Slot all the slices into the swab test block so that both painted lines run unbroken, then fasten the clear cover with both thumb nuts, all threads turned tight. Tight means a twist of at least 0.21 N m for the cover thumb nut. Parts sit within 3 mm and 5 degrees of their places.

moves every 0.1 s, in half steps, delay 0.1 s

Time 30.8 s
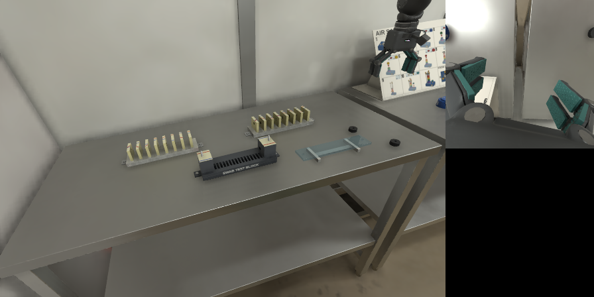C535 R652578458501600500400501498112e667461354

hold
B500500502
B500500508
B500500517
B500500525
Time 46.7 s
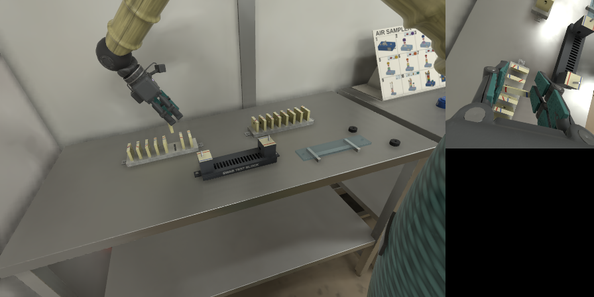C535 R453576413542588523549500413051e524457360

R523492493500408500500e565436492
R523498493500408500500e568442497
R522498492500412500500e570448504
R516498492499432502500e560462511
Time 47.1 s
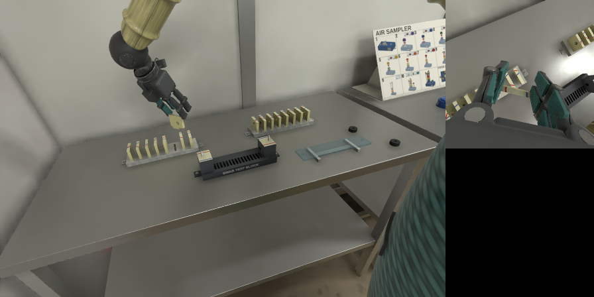C535 R458574412517588545594500466051e538444359

R511500496499456502500e541476512
R504500498500478500500e522488507
hold
R498500499500500500500
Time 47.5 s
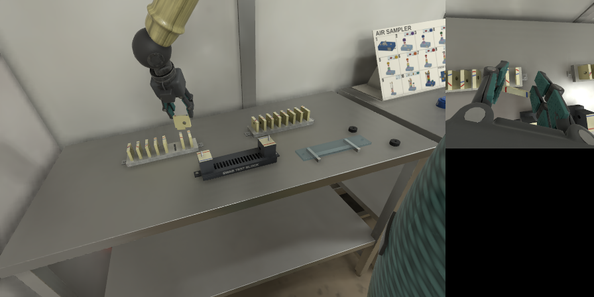C535 R460574411503588548600500494051e544441361

hold
R503500500500504500500
R510500497500518500500
R519498492500538500500
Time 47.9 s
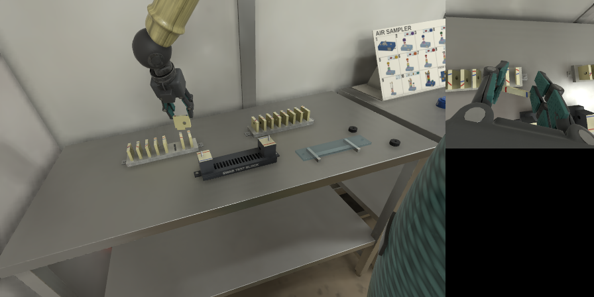C535 R461574411504588548600500492051e543441360

R531498489500566500500
R542500485500588500500
R546502483498596499500e469518488
R548500481500598497500e474520500
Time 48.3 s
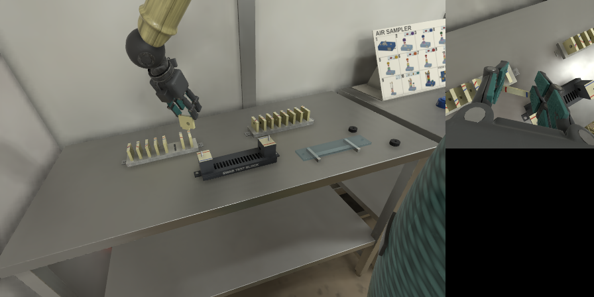C535 R468574408527588539581501442051e537443355

R548500481500600497500
R546500480498602499500
R544500479498600499500
R546498480498600499500
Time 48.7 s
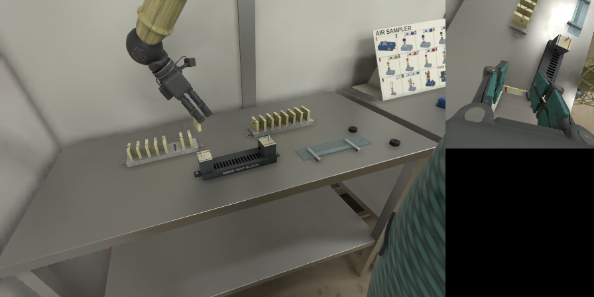C535 R479574404546588510519501402051e535446357

R546498480498600499500
R545498482498600499500
R543500483498600499500
R543500483498600499500
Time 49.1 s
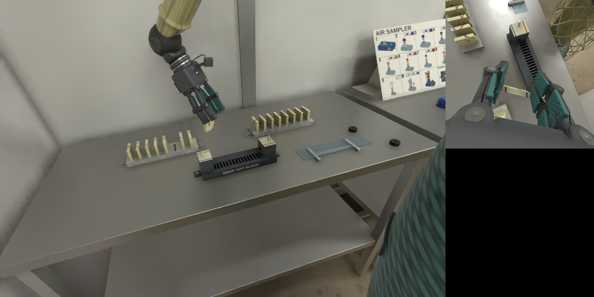C535 R488574400540588475446501416051e540444361

R543498483500600500500
R542498482499600502500
R542498482499600502500
R542498485500600500500
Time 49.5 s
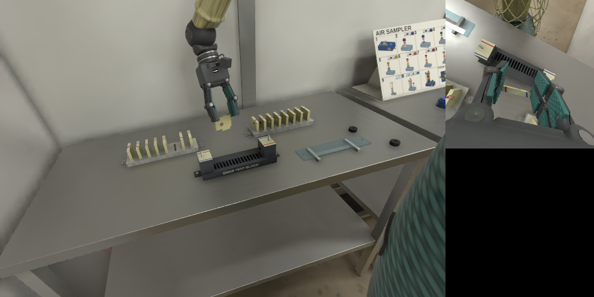C535 R498574396511588454403500476051e552436362

R542498485500600500500
R542498485500598500500e557458466
R543498488500598500500e553460455
R541500486500598500500
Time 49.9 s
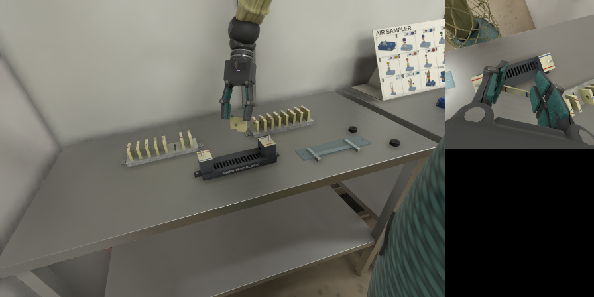C535 R507574393476588459414500551051e565427355

R541500486500596500500
R541504489500590500500
R529524492500562497500e527488491
R514540495500530497500e508506526
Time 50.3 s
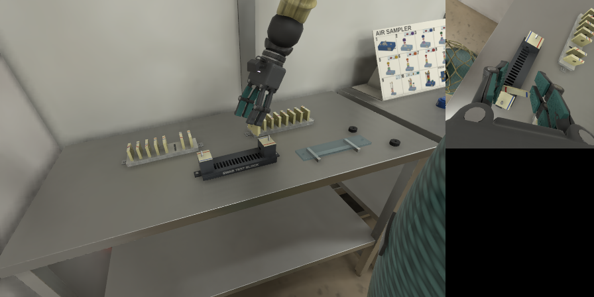C535 R516575390454587484467500594051e576421349

R502532501500510500500e501508528
R500510500500502500500e501504511
hold
hold
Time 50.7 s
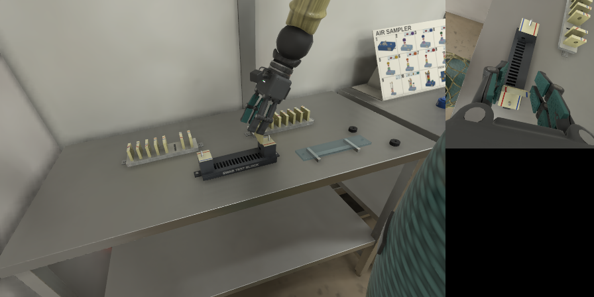C535 R517580390454588487475501597051e577422353

hold
hold
R500500500
R498500499
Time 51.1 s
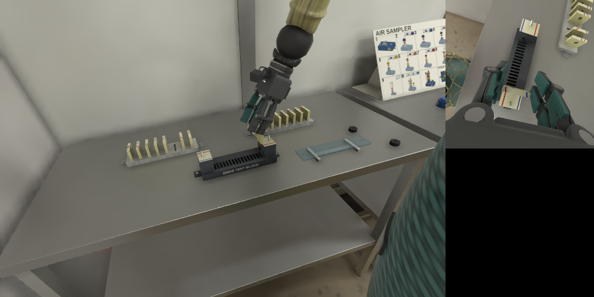C535 R517580390454588487474501597051e577422352

hold
hold
hold
hold
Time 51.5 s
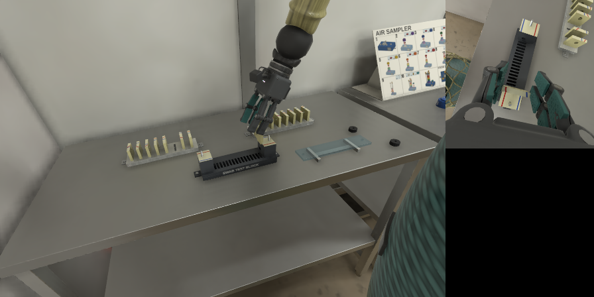C535 R517580390454588487474501597051e576423353

R501514498
R501530498
R502540501
R502544501e509524563
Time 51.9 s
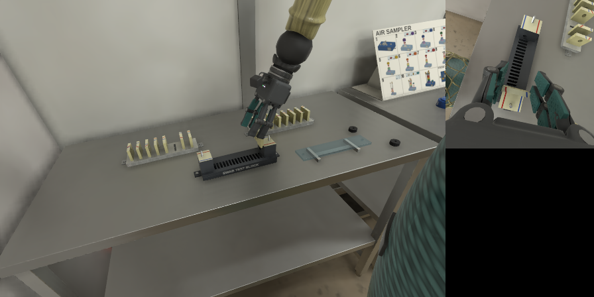C535 R517586390454588487474501597051e577425361

R501540498e511526561
R501534498e514522554
R501526498e511520544
R500520500e509516535
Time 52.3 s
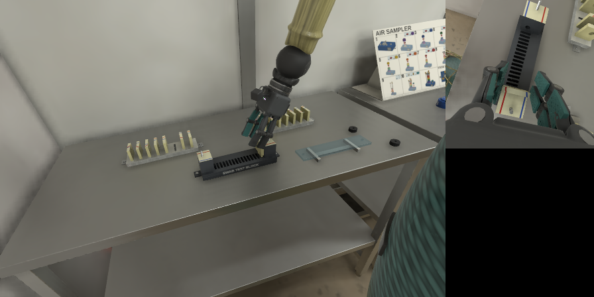C535 R517593390454588487474501597051e579430371

R500510500e505510519
Re502502504
hold
hold
R498502499500500500515
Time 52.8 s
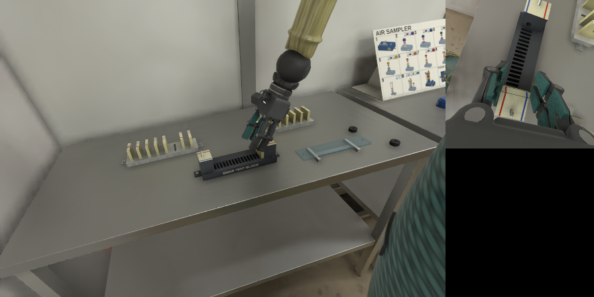C535 R517595390454588487474501597051e580432375

hold
R500500500
hold
R500486500
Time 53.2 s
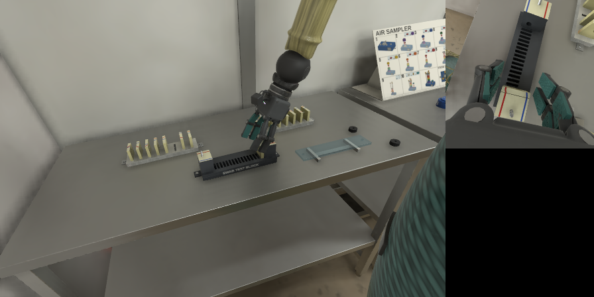C535 R517596390454588487474501597066e580432376

R500466500
R515452517e488466430
R540450543e496472436
R560462572e511484470
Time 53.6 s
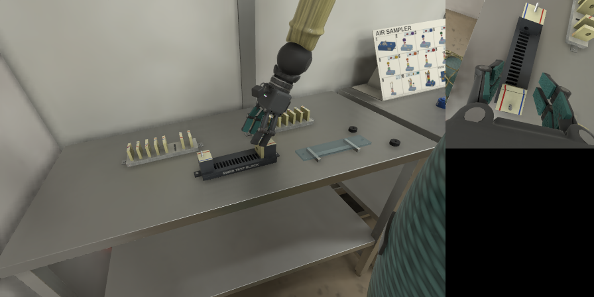C535 R519589392454588487474500597066e579427366

R574484590500500500500e517500511
R579500597e520510536
R578504596e521516544
R579502594e520518543
